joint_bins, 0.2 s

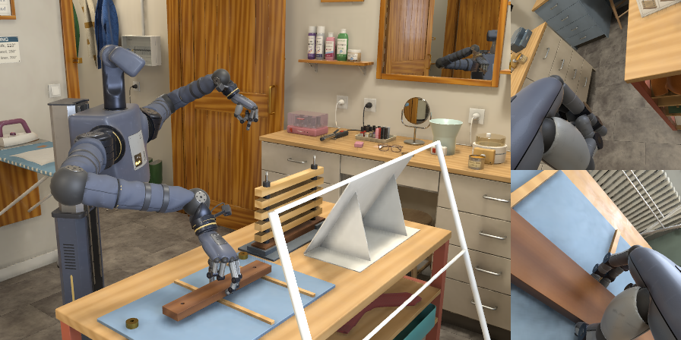R joints 90 79 -105 111 45 -72 74, 496 -470 38, -9 -14 -99, 84 -54 1, 48, tips 15 14 125, 24 77 125, 7 77 125, -10 40 62, -21 40 56. L joints 71 97 -43 118 91 -78 23, 423 430 274, 3 0 -100, -100 3 -3, 0, tips 21 -44 80, 17 -47 124, 6 -44 74, -10 -40 66, -22 -39 60. Torso joints 675. Base. Camera 760 -1720 687, -14 96 -26, 99 14 0

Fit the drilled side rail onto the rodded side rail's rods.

134 130 135 131 136 119 120 90 128 128 128 128 128 128 128 128 128 128 128 126 128 128 127 128 128 128 128 128 128 128 0 128 128 128 128 128 128 128 128 128 128 128 128 128 128 128 128 128 128 128
